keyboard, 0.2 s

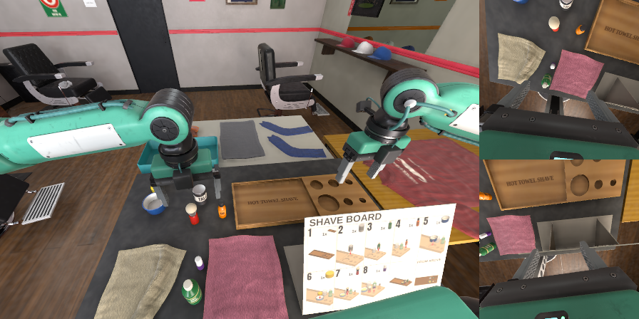R 295 334 321, 0 100 0, 98 0 18, 79. L -113 350 268, 0 100 0, 98 0 19, 110. Base. Head -11 41. Camera 701, 0 66 75, 100 0 0

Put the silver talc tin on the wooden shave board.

R> a26 f5 w11 e2
